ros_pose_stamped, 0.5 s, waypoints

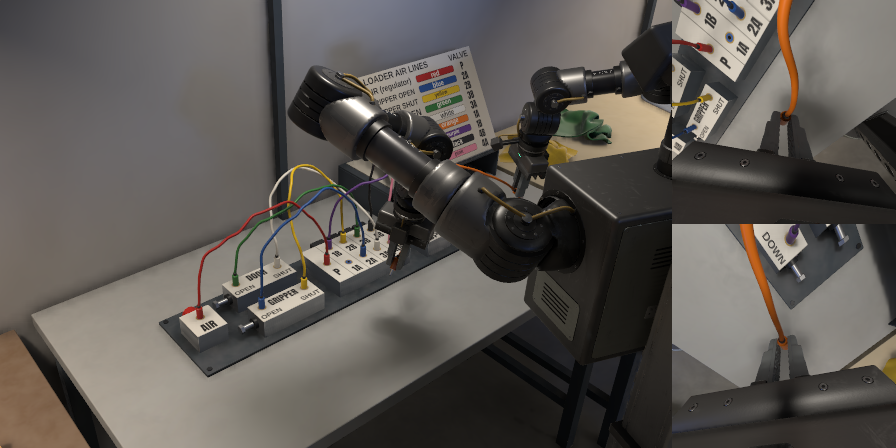R 618 -113 150, 19 1 -98, 98 -8 19, 12. L 419 293 154, 15 12 -98, -68 -71 -19, 12. Base. Camera -704 794 1002, 81 -27 -53, -31 -95 0
right_pose: {position: {x: 0.6177, y: -0.1133, z: 0.1501}, orientation: {x: 0.732, y: 0.675, z: 0.073, w: 0.062}}
right_gripper: {position: 0.0122}
left_pose: {position: {x: 0.4192, y: 0.2934, z: 0.1540}, orientation: {x: -0.924, y: 0.370, z: -0.047, w: 0.082}}
left_gripper: {position: 0.0121}
base: {forward: 0.0000, left: 0.0000, turn_left: 0.000}

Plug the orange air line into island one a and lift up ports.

right_pose: {position: {x: 0.6016, y: 0.0310, z: 0.1372}, orientation: {x: 0.794, y: 0.542, z: 0.251, w: -0.115}}
right_gripper: {position: 0.0000}
left_pose: {position: {x: 0.4916, y: 0.3405, z: 0.1431}, orientation: {x: -0.934, y: 0.226, z: -0.278, w: -0.019}}
left_gripper: {position: 0.0001}
base: {forward: 0.0002, left: 0.0000, turn_left: 0.000}
